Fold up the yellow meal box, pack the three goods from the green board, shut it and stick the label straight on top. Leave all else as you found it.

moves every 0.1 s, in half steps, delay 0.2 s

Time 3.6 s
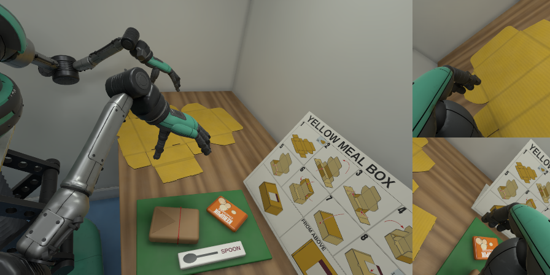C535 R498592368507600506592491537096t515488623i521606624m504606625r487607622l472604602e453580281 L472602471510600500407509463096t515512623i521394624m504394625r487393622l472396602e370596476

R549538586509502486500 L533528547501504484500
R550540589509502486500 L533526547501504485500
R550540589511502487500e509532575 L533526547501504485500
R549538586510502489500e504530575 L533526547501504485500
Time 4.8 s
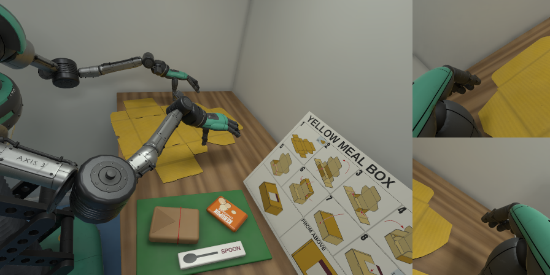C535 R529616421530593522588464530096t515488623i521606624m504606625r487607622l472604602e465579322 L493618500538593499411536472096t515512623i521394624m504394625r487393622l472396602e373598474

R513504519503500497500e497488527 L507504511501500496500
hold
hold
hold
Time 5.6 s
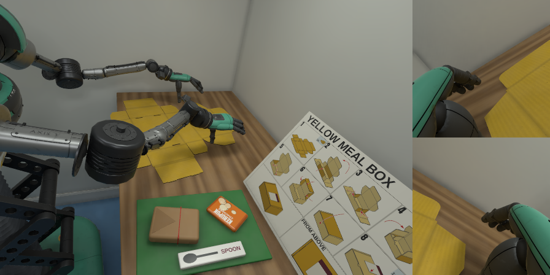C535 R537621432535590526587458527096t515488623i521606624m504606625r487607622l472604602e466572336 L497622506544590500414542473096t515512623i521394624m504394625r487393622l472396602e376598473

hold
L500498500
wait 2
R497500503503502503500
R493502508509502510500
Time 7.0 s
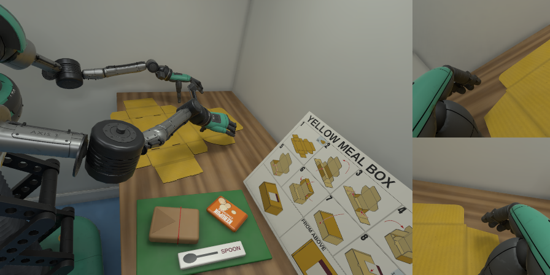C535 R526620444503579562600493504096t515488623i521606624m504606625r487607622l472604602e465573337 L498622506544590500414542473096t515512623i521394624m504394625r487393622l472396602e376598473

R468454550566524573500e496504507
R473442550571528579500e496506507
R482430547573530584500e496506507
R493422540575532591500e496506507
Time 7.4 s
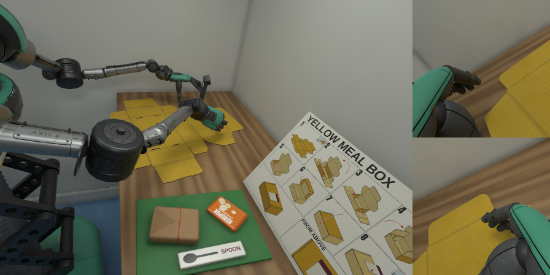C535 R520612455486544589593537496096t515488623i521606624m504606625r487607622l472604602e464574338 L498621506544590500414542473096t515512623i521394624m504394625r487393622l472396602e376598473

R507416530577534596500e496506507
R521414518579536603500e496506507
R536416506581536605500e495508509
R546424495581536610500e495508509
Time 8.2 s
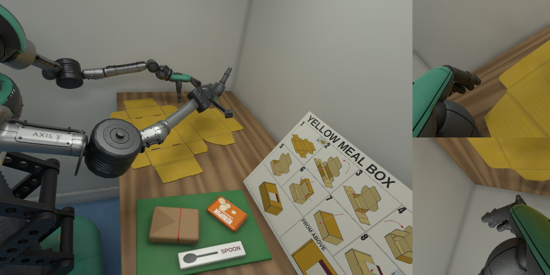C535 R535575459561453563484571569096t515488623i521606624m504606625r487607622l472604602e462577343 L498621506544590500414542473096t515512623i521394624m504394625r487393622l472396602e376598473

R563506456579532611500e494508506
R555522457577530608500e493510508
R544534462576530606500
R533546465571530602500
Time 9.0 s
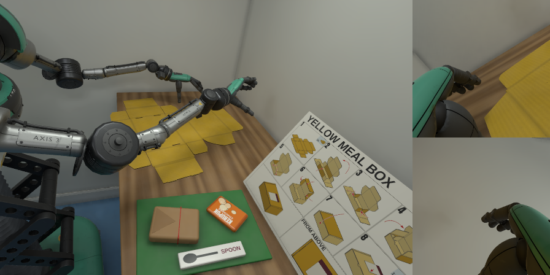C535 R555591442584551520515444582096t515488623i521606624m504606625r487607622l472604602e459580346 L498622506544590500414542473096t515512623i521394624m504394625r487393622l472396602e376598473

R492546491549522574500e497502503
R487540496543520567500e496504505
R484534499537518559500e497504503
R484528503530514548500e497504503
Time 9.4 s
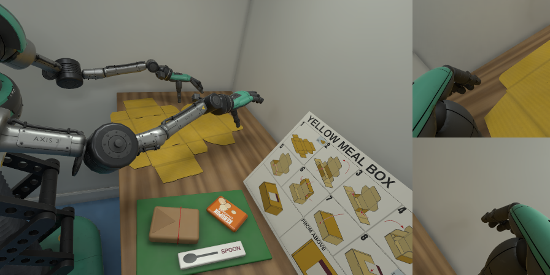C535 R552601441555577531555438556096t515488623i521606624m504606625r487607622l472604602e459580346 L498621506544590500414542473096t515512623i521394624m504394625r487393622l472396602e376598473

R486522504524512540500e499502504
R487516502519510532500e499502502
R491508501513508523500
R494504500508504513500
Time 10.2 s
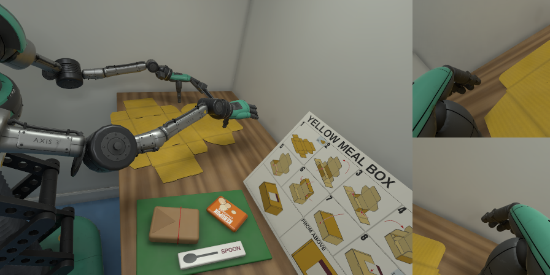C535 R547608442525584549584456532096t515488623i521606624m504606625r487607622l472604602e458581347 L498622506544590500414542473096t515512623i521394624m504394625r487393622l472396602e376598473

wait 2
R499500497
R501498496
hold
R500498500
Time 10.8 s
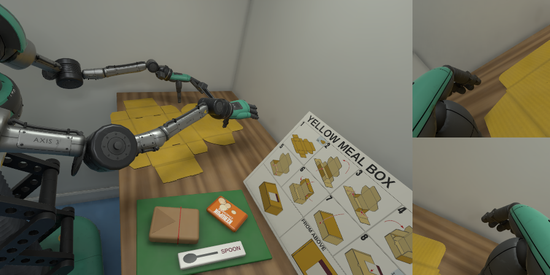C535 R547608442525584549584457532096t515488623i521606624m504606625r487607622l472604602e458581347 L498622506544590500414542473096t515512623i521394624m504394625r487393622l472396602e376598473

hold
hold
R479522482489508496500
R460544463477518492500
R451556452473524493500
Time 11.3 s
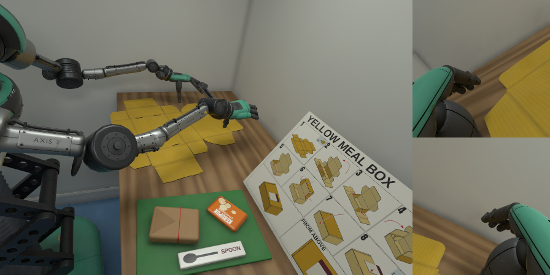C535 R546610441526585546584457532096t515488623i521606624m504606625r487607622l472604602e458583346 L498622506544590500414542473096t515512623i521394624m504394625r487393622l472396602e376598473

R453550457475522494500
R469534473483514494500
R489514490
hold
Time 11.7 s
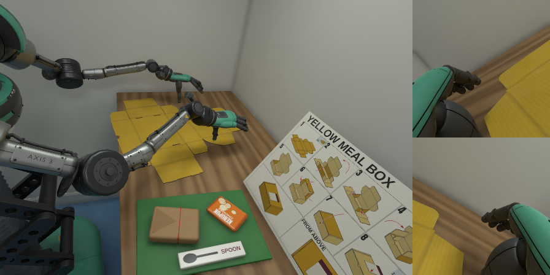C535 R537620432536589527586457527096t515488623i521606624m504606625r487607622l472604602e453594340 L498621506544590500414542473096t515512623i521394624m504394625r487393622l472396602e376598473

hold
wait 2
R500508500 L501508498
R500524500 L503522497
R500530500 L503528497
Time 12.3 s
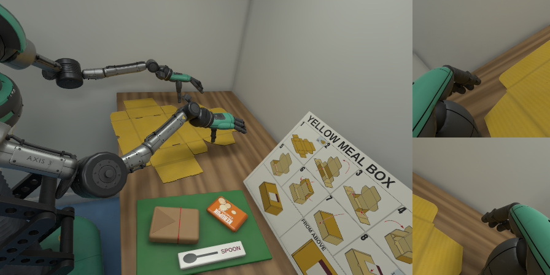C535 R537620432536590526586457527096t515488623i521606624m504606625r487607622l472604602e453594340 L498622506544590500414542473096t515512623i521394624m504394625r487393622l472396602e376598473

R501524498 L501522498
R500512500 L500512500
R498506499 L499506497
R500504500
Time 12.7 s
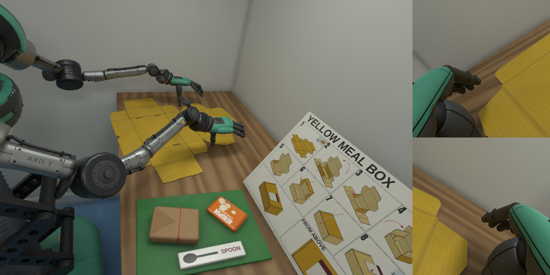C535 R537626431536590526586457527096t515488623i521606624m504606625r487607622l472604602e452595341 L498626505544590500414542473096t515512623i521394624m504394625r487393622l472396602e377599472

R500504500
R500504500499500502500
hold
Lt501502500
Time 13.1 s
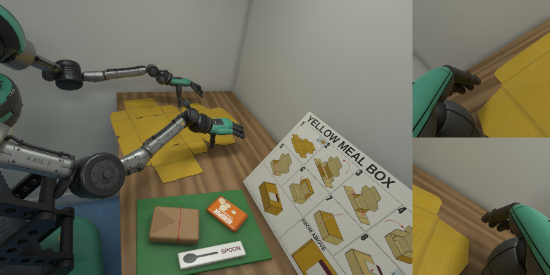C535 R537626431536590526586457527096t515488623i521606624m504606625r487607622l472604602e452595341 L498626505544590500413542473096t514511623i521394624m504394625r487393622l472396602e377599472

R502504501
Lt502502499
Rt500499500
R494504504 L502504494t502502499
R483504513501500498500 L505504480t502502500
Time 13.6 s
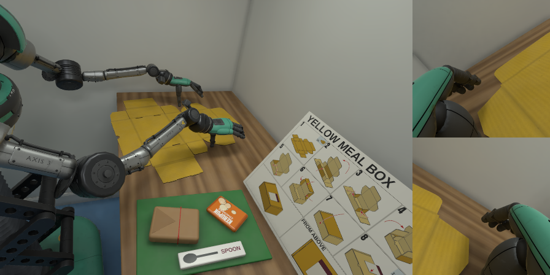C535 R537626431535590526587458527096t515488623i521606624m504606625r487607622l472604602e452595341 L498626505544590500413542473096t514511623i521394624m504394625r487393622l472396602e377599472

R474504521 L505504468t503502500
R470504526t503497499 L503502465
R470504513 L499500466
R469504492 L491500470
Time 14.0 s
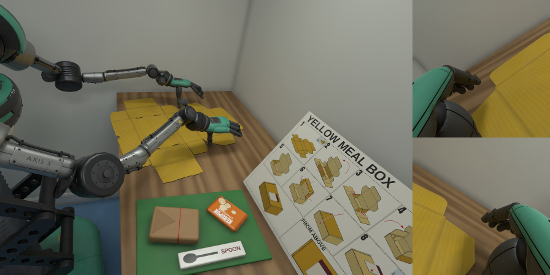C535 R533626435536590526587458527096t513489623i521606624m504606625r487607622l472604602e451596342 L499626500544590500413542473096t515513623i521394624m504394625r487393622l472396602e376600471

R464504469t503497499 L481498468
R458504456t502495499 L474498464500502500500
R452504448 L470498458
R449506445t499495498 L468500457
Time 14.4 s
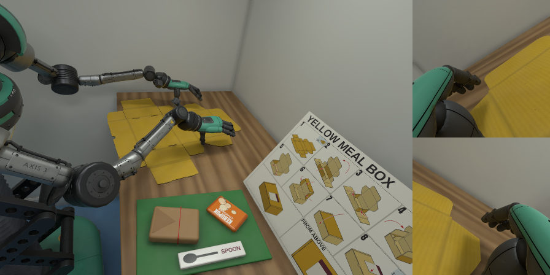C535 R527626432536590526586458527096t517490623i521606624m504606625r487607622l472604602e449600338 L496626494544590500413542473096t516513623i521394624m504394625r487393622l472396602e373603470

R446506446t498496498 L468502457t499500500
R448504447t497496498 L469502456
R453506452t496495498 L471502461t499500500
R459506459t497497499 L475502466
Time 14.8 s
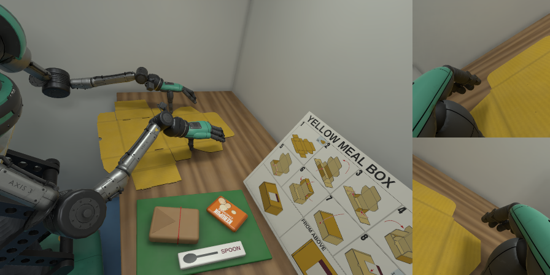C535 R516626421536589526586457527096t518489623i521606624m504606625r487607622l472604602e445607325 L489626486544590500414543473096t516512623i521394624m504394625r487393622l472396602e365607468

R472506471t497498499 L484500478
R486504485t498499499 L493500489
Rt498499499
R501504498500500500500t499500500 Lt501502499
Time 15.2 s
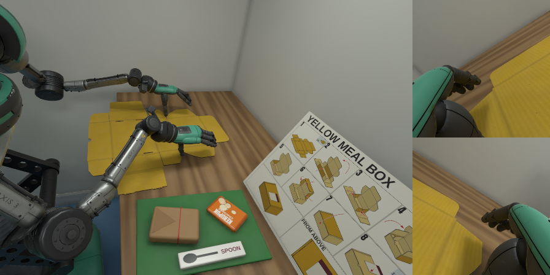C535 R509626414536590526586457527096t516489623i521606624m504606625r487607622l472604602e441610316 L485626480544590500413542473096t515511623i521394624m504394625r487393622l472396602e360609466

Rt499501500
Rt499502501
Rt499503501 Lt502502500
hold
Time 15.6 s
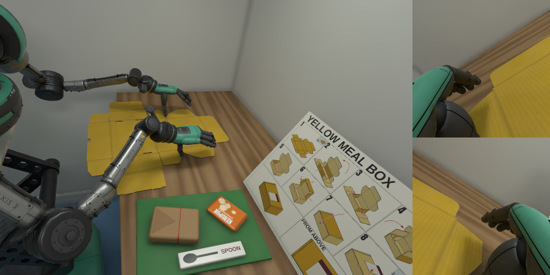C535 R509626414536590526587458527096t515490622i521606624m504606625r487607622l472604602e441610315 L485626480544590499413542473096t515512623i521394624m504394625r487393622l472396602e359609466

Rt499502500 Lt501501500
hold
Lt500501499
hold
hold
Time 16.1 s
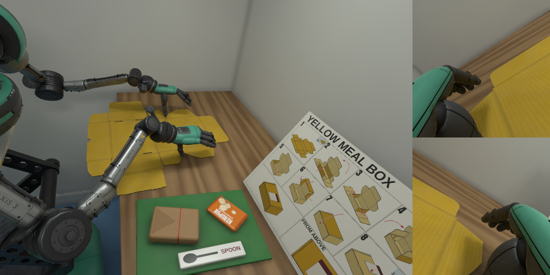C535 R509627414536590526587458527096t515491623i521606624m504606625r487607622l472604602e441610315 L485626480544590499413542473096t516512623i521394624m504394625r487393622l472396602e360609466

Lt502500500
Lt502499501
Lt501497501
hold
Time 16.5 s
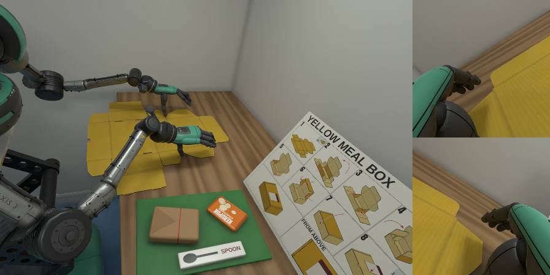C535 R509627414536590526587458527096t515491623i521606624m504606625r487607622l472604602e441610315 L485626480544590499413542473096t516513622i521394624m504394625r487393622l472396602e359609466

Lt500497500
Rt500501500 Lt500498500
Lt500498500
hold
Lt499499500
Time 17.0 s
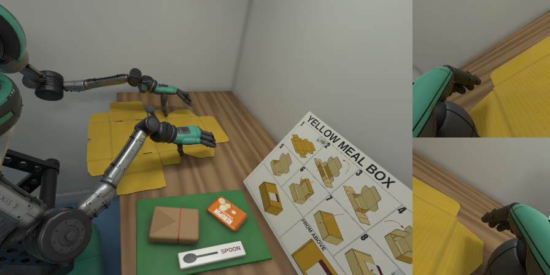C535 R509627414536590526587458527096t515491623i521606624m504606625r487607622l472604602e441610315 L485626480544590499413542473096t516509623i521394624m504394625r487393622l472396602e359609466

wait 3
Lt500499500
hold
Lt499503501
Lt499504500
hold
hold
Lt500501500
hold
Lt500502499
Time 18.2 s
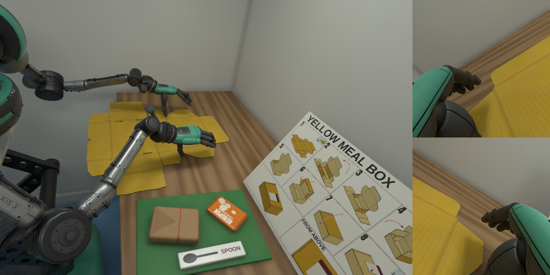C535 R509627414536590526587458527096t515491623i521606624m504606625r487607622l472604602e441610315 L485626480544590499413542473096t515511623i521394624m504394625r487393622l472396602e360609466

hold
hold
Lt501501500
Rt500501501
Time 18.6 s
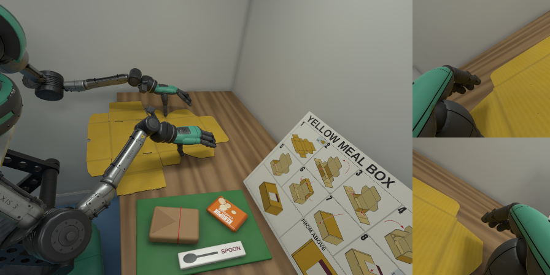C535 R509627414536590526587458527096t515491623i521606624m504606625r487607622l472604602e441610315 L485626480544590499413542473096t515513622i521394624m504394625r487393622l472396602e360609466

hold
hold
hold
hold
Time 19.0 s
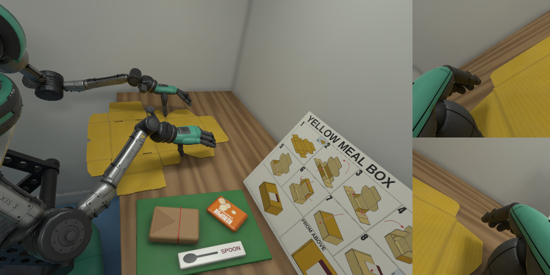C535 R509626414536590526587458527096t515492623i521606624m504606625r487607622l472604602e441610315 L485626480544590499413542473096t515513623i521394624m504394625r487393622l472396602e359609466

hold
Lt500500499
Lt500499500
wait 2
Lt500498501
hold
Lt500498501
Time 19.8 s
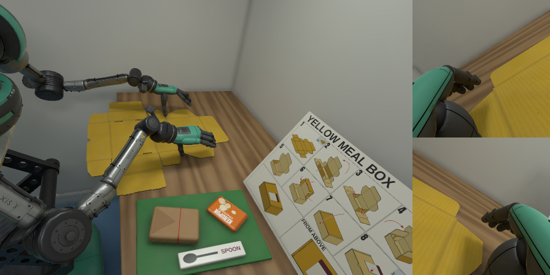C535 R509627414536590526587458527096t516492623i521606624m504606625r487607622l472604602e441610315 L485626480544590499413542473096t515512623i521394624m504394625r487393622l472396602e360609466

hold
Lt500498500
hold
hold
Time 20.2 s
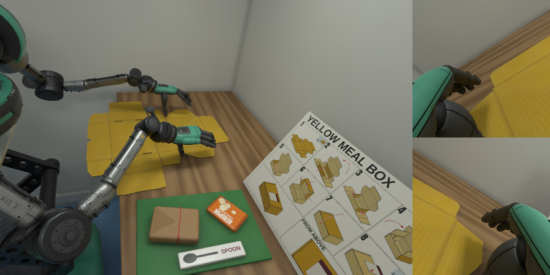C535 R509627414536590526587458527096t516492623i521606624m504606625r487607622l472604602e441610315 L485626480544590499413542473096t515512623i521394624m504394625r487393622l472396602e359609466

hold
R500500500 L500498500
Re509512499 Lt500500501e501512504
Re513524500 L500498500e504524508
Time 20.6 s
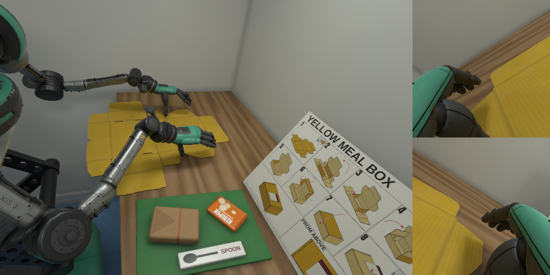C535 R509627414536590526587458527096t516492623i521606624m504606625r487607622l472604602e441610315 L485626479544590499413542473096t515511623i521394624m504394625r487393622l472396602e360609466

Rt500497500e514532503 Lt500502500e505532510
R502502501t500496499e513530504 L503498499e505528510
R502504501t500495498e509524503 L502502501t500502499e506522508
Rt500495498e504514501 Le503512505
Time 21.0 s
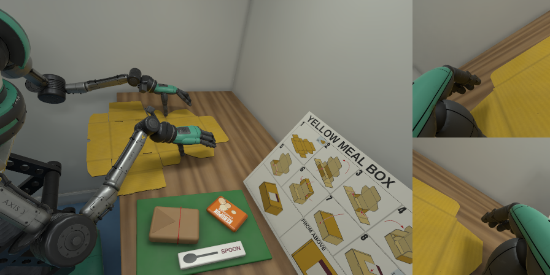C535 R509626414536590526587458527096t515492624i521606624m504606625r487607622l472604602e444616316 L484626479544590499413542473096t515511623i521394624m504394625r487393622l472396602e360615468

Rt500494498
Rt500495498 Lt500501500
Rt500497499
R498504499t500499500
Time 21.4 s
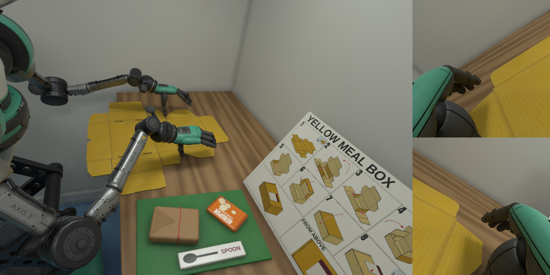C535 R509626414536590526586458527096t515490623i521606624m504606625r487607622l472604602e445617316 L485626480544590499413542473096t515513623i521394624m504394625r487393622l472396602e361616468

Rt500501500 Lt500499500
Rt501501500
Rt501502500
hold
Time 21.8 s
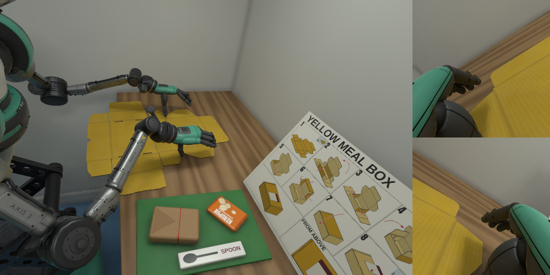C535 R509627414536590526586458527096t515491623i521606624m504606625r487607622l472604602e445617316 L484626480544590499413542473096t515513623i521394624m504394625r487393622l472396602e361616468

Lt500499501
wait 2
Lt501499500
R502500501 L499498502
R504482499501496504500 L481486519497504501500
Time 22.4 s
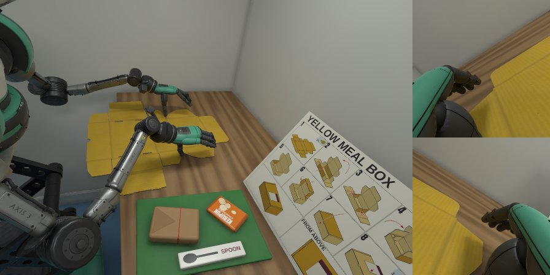C535 R509627414536590526586458527096t516492623i521606624m504606625r487607622l472604602e445617316 L484626480544590499413542473096t515512623i521394624m504394625r487393622l472396602e361616468

R510460501503492510500t500500501 L459474541494510504500
R518456521506488515500t499497501 L432478545492514506500t499501500
R527468545507486517500t499496500 L409492537489516507500
R538482563505484516500 L399500523489516507500
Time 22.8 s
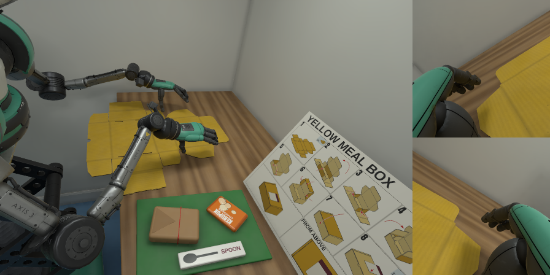C535 R511621415529591529588463531096t516491623i521606624m504606625r487607622l472604602e448615317 L477623486542591494411539477096t516512623i521394624m504394625r487393622l472396602e354610475

R547490573505484516500 L396500513491514508500e405460512
R552496577506486515500 L398502503494514506500e409470494
R555500576506490513500 L397504499494512506500e414480479
R557500576505490510500 L396502496494510506500
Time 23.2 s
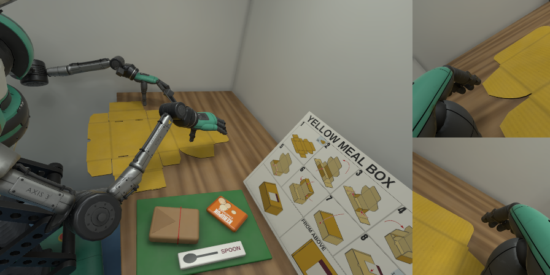C535 R519619430513593535588473539096t515488623i521606624m504606625r487607622l472604602e454607331 L455623488536592485407534484096t515513623i521394624m504394625r487393622l472396602e334602477

R557502576504492508500 L396504494494510506500
R551500568504494506500 L409504495494508504500
R542502556503494505500 L423502495497506503500
R536504548503496505500e502416570 L432502494497506503500
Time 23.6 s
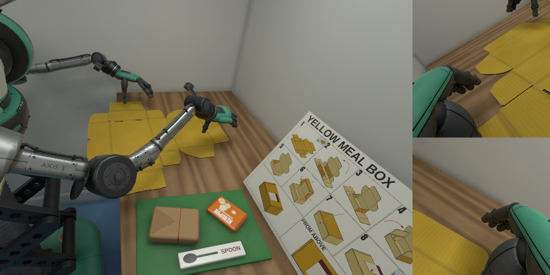C535 R529619444505592538587478544096t515488623i521606624m504606625r487607622l472604602e457598344 L436623488533592480406531489096t515512623i521394624m504394625r487393622l472396602e321601471

R527502532e499432552 L453502495
R515498511e499468523 L477502499
hold
hold
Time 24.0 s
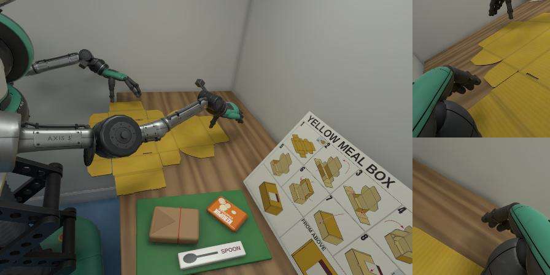C535 R536619452500592539587480546096t515488623i521606624m504606625r487607622l472604602e458582359 L424624487531592477405530491096t515512623i521394624m504394625r487393622l472396602e313603462

hold
hold
Rt501500500i500501500
Rt521510502i501509496m500505499r500501500
Rt550542495i503520490m500517497r499510496l499502498
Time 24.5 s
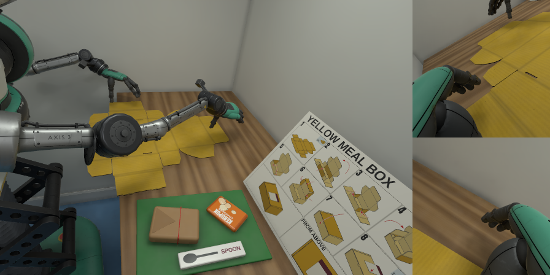C535 R536619452501592539587479545096t515488623i521606624m504606625r487607622l472604602e458581359 L424624487531592477405530491096t515512623i521394624m504394625r487393622l472396602e313603462

Rt557572477i505535476m500530490r497521491l496505496
Rt531588458i505531475m500536481r496525487l491513490
Rt493575457i503516484m500527482r496524482l489518484
Ri501505494r498515487l492515485
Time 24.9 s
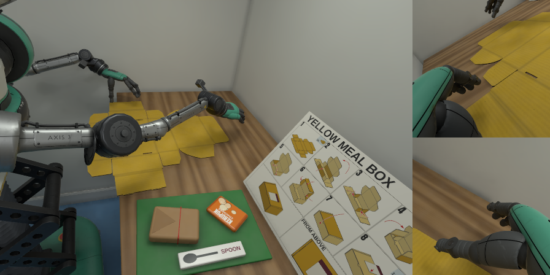C535 R536619452501592539587479545066t580558602i526638603m504638615r485628613l468609599e458581359 L424624487531592477405530491096t515512623i521394624m504394625r487393622l472396602e313603462

Rt485518490i500498501m501503497r499506495l497503496
Rt493505498i499487510m501494505r500499502l499500500
Rt500499501i497465516m500474514r501485511l501494505
Rt503496503i497452507m500451512r503462513l503479510
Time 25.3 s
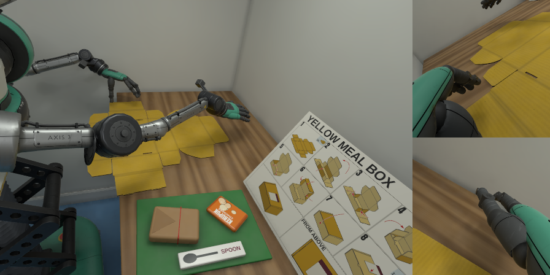C535 R536619452501592539587479545028t560601576i526638602m505649606r483641602l461619590e458581359 L424624487531592477405530491096t515512623i521394624m504394625r487393622l472396602e313603462

Rt504495503i498456496m500448501r503448504l506460507
Rt504496502i499475492m500463492r503457493l506459498
Rr501479493
Rt501499501i500497499r500493497
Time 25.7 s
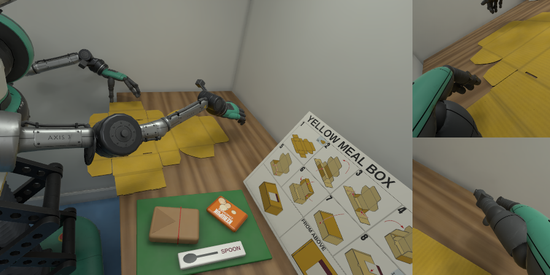C535 R536619452501592539587479545000t563597579i523583606m504590614r486586611l467580597e458581359 L424624487531592477405530491096t515512623i521394624m504394625r487393622l472396602e313603462

Rr500497498l501496497
R500504500 L500504500
R500520500 L500522500
R497534501e499500504 L500534500
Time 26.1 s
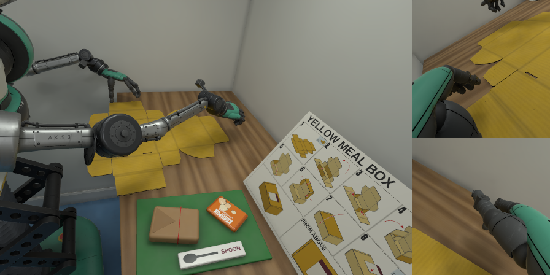C535 R536619452501592539587479545000t564596580i523581605m504585611r487579606l469569592e458581359 L424624487531592477405530491096t515512623i521394624m504394625r487393622l472396602e313603462

R498542499e498498506 L500530500
R501536498e497496508 L500518500
R500520500 L499514497
hold
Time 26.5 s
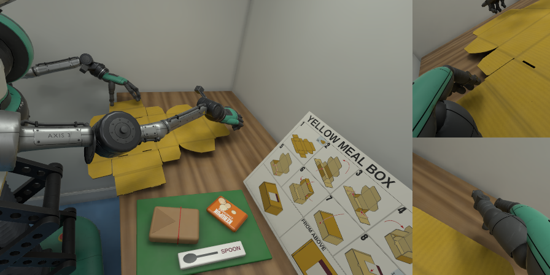C535 R536627452501592540587479545000t564596580i523581605m504585611r487578606l469569591e457581360 L424629487531592477405529491096t515513623i521394624m504394625r488393622l472396602e313604461

R499498502
Lt500499500
hold
hold
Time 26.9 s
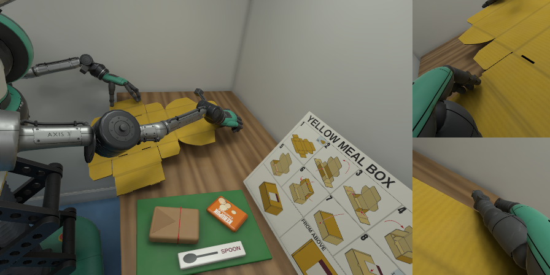C535 R536628452501592540587479545000t564596580i523581605m504585611r487578606l469569591e457581361 L424629487530593477405529491096t515513623i521394624m504393625r488393622l472396602e313604461

hold
R501500503
Lt499499500
Lt499498500m500501500
hold
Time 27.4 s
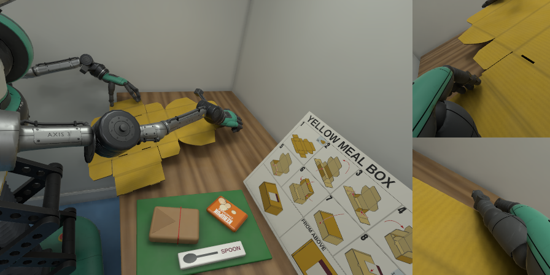C535 R536628452501592540587479545000t564596580i523581605m504585611r487578606l469569591e456581361 L424629487530593477405529491096t515513623i521394624m504393625r488393621l472396602e313604461

hold
Lt499497501
Lt500496501
Lt500495501
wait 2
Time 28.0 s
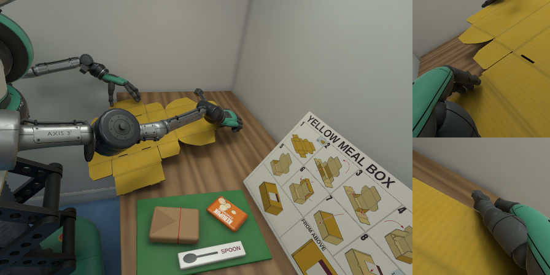C535 R536628453501592540587479545000t564596580i523581605m504585611r487578606l469569591e456581361 L424629487530593477405529491096t515511623i521394624m504394625r488393621l472396602e313604461

L503508499t499496501r500501500
R502502501
L503508499499500497500m500500501
hold
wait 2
